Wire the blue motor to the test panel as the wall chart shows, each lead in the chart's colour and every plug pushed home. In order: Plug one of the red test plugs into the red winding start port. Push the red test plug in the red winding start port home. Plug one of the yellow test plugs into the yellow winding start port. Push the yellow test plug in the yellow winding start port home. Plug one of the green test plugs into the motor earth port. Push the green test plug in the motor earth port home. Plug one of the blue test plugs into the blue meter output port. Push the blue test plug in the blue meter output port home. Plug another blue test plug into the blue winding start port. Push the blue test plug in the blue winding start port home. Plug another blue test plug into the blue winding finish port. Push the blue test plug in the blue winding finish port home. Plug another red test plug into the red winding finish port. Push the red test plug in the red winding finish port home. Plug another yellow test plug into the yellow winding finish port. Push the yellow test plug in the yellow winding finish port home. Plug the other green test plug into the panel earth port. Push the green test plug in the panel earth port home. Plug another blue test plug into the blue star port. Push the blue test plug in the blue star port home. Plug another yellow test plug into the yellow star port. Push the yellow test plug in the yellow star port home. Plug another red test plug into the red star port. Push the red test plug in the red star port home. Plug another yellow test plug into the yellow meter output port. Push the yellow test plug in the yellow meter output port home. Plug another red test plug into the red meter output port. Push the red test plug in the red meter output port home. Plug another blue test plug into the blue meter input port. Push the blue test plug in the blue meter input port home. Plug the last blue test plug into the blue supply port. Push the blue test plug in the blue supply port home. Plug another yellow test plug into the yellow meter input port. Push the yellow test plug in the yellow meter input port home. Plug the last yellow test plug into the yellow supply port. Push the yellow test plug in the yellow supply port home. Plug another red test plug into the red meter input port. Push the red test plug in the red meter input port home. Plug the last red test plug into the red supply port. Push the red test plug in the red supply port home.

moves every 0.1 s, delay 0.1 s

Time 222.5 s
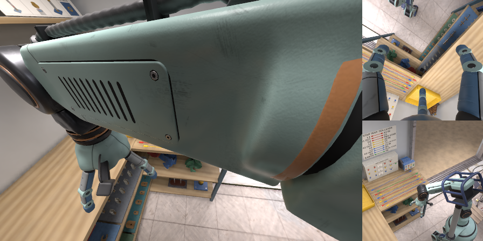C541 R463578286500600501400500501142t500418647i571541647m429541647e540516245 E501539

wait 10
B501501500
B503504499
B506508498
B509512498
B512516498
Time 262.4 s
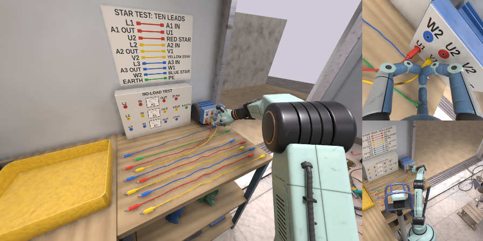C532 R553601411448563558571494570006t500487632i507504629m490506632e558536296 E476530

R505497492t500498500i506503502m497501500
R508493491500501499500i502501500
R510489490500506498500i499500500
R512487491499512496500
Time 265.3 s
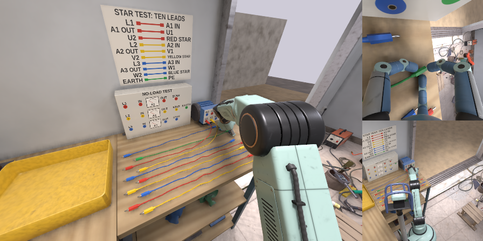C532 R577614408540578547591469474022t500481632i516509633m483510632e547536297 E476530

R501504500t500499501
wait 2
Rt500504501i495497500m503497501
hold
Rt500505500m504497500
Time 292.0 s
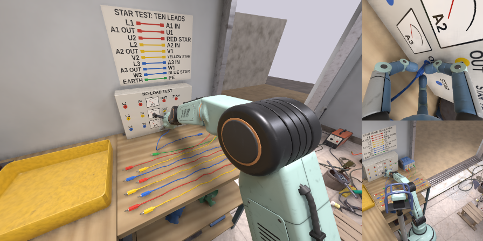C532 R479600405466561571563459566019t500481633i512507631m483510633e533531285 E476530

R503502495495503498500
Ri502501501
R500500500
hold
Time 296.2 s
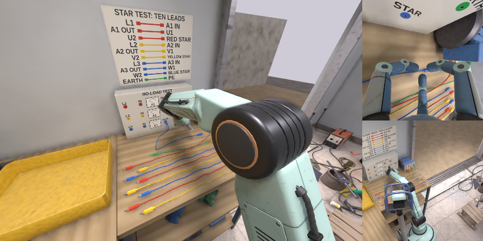C532 R512597397536574557593467485019t500483632i516509633m484509633e530531285 E476530

R528513498497530502500
R525512498498527502500
R517509499498520501500
R511506499499513501500
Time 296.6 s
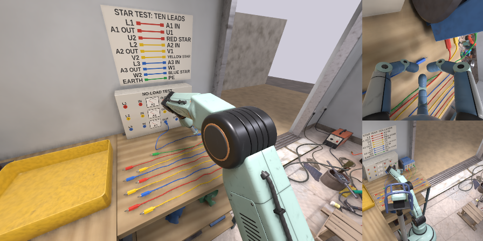C532 R524602395552578535580469449019t500483632i516509633m484509633e527539294 E476530

R506503499500507500500
hold
hold
hold
R503506503500504500500
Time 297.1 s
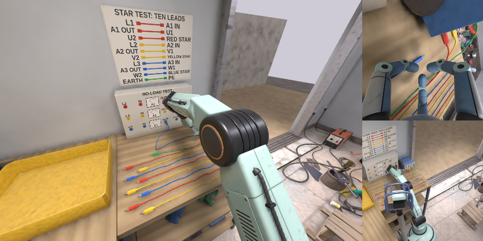C532 R527603395555578530575469442019t500483632i516509633m484509633e527542297 E476530

R507512505500508500500
R510518508499511500500
R511519508500511500500
R509519506500508500500
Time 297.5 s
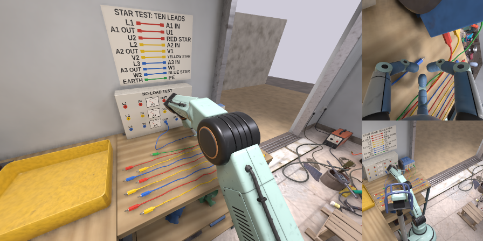C532 R529608397557578524569469435019t500483632i516509633m484509633e526546302 E476530

R505516503
R502510501
R501507500
hold
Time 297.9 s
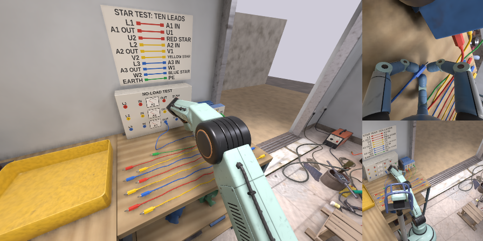C532 R532614398559578519564469430019t500483632i516509633m484509633e526551306 E476530

hold
Rt500504501i496498500m504497500
hold
Rt500504501i495498500
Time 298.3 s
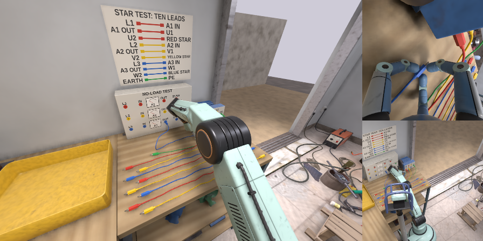C532 R532615398558579520564470430016t500485632i514508633m487509633e526551306 E476530

Rt500504500i495497500m504497500
Rt500499500m500499500
Ri496497500
Ri495497500
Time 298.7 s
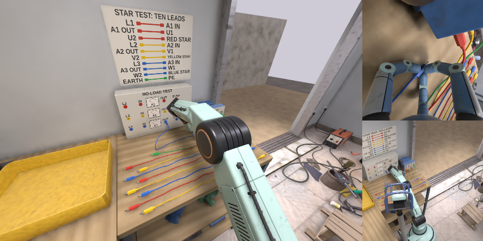C532 R532615398558579520565470430009t500487633i509505633m489508633e526551306 E476530

Rt500501499i499499499m501498499
R500503500t500504498i497498497m504497497
Rt500505498i496498496m506496496
R500502500
R500499500i497499499
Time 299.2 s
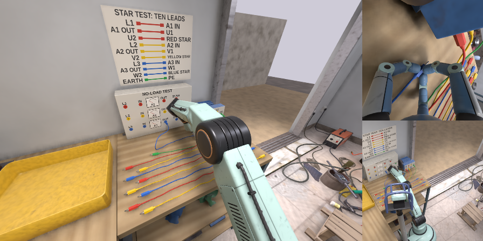C532 R532615398559579520564470430007t500487633i507504631m489508633e526551306 E476530

R500494499i499500500
R497484499i500501502m504495497
R494476498t500503498i501501502m503495497
R493475498
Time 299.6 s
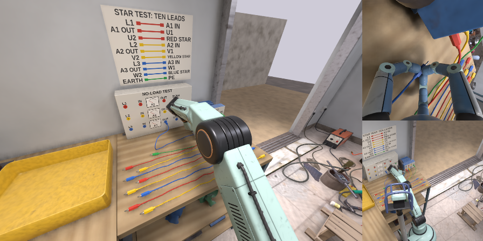C532 R531612398559579520564469430006t500487633i506503630m489508633e526550306 E476530

R494479498m504495496
R497488499
hold
R500500500
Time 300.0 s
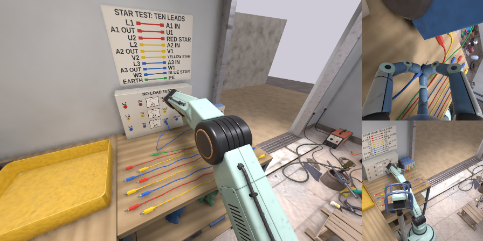C532 R529603397559579520564469430007t500487633i507504632m489508633e525549305 E476530

hold
hold
hold
hold
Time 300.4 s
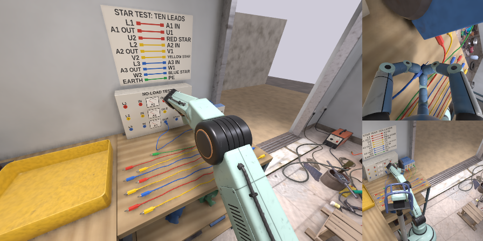C532 R529603397559578520564469430007t500487633i507504632m489508633e525549305 E476530

R503497499501496500500
R507494497502490500500
R513490495504482501500
R519487495506474502500
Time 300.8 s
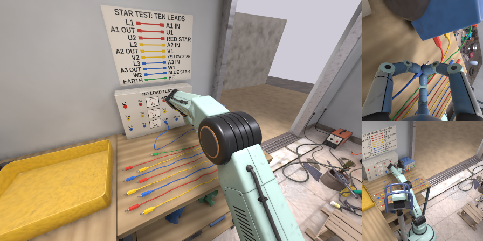C532 R531601397556578527572471437007t500487633i507504632m489508633e527545301 E476530

R526487495506470503500t500504497m504494496
R530489496506468504500m505494496
R532492499505469504500t500505496i499499500m505494495
R532494501504470505500
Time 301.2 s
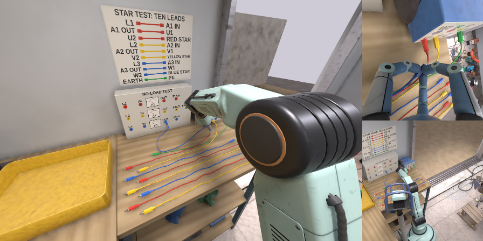C532 R542596396534576555594478473007t500487633i507504632m489507633e538528282 E476530

R528496503504474505500
R524498504504479504500
R520499505503482503500
R519500505502482503500t500504497i501500500m504495497
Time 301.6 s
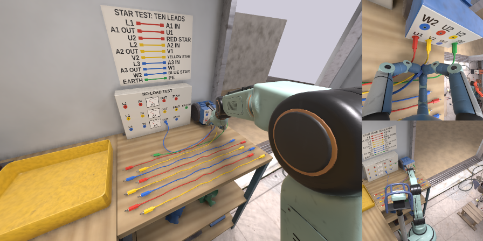C532 R553595397507574567599484507007t500487633i507504632m489507633e544523273 E476530

R519502506501480504500
R519503507502479504500
R517503509502478505500
R517505511502473506500
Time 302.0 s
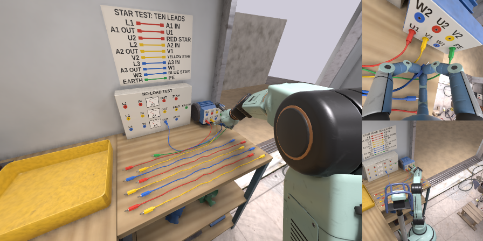C532 R561596400484573567593489534007t500487633i507504632m489507633e548524277 E476530

R515508515502471507500i499500500m504495496
R509509517501475506500i499499500m505495496
R502508516500482504500i496498497m505496496
R497505512500490502500t500504498i497498498m505496497
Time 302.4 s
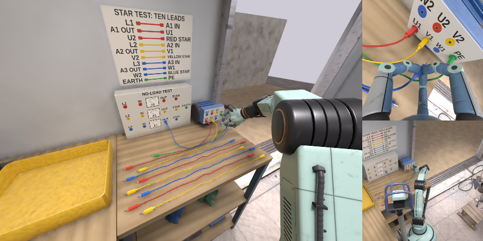C532 R565599406454569556575496566007t500487633i507504632m489507633e559533292 E476530

R497502508t500503498i498499498m504497497
R498501505501499501500
hold
R500500500
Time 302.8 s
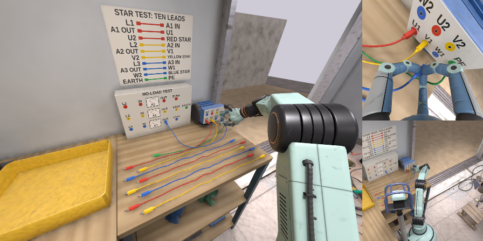C532 R564600409450568553570497571006t500487633i506503630m489507633e562537298 E476530

hold
hold
R499501504
R497501508
R496502511501499500500
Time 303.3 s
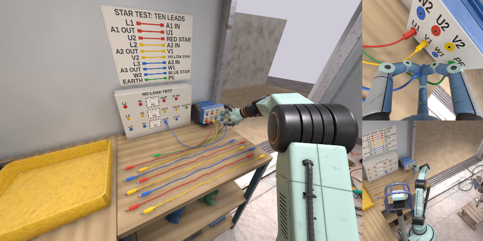C532 R564600409450568553571497571006t500487633i506503630m489507633e562538298 E476530

R495502512
R496501511
R496500509501500500500
R497500507
